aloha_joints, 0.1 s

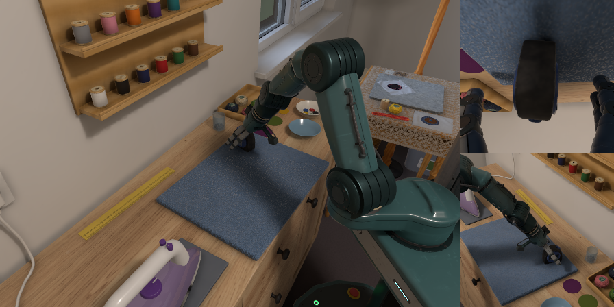R joints 14 65 28 110 24 10 -132, 300 -458 65, 18 -51 -84, 87 48 -10, 106, tips 0 -63 122, 10 62 123, -10 63 123. Torso joints 593. Camera 551 357 649, -19 -77 -61, -97 24 0
[0.242, 1.127, 0.484, 1.928, 0.423, 0.181, -2.299, 1.00, 0.000, -0.063, 0.122, 0.010, 0.062, 0.123, -0.010, 0.063, 0.123, 0.593]

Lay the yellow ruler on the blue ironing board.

[0.236, 1.137, 0.412, 1.954, 0.349, 0.224, -2.226, 0.83, 0.000, -0.051, 0.122, 0.010, 0.050, 0.123, -0.010, 0.050, 0.123, 0.593]
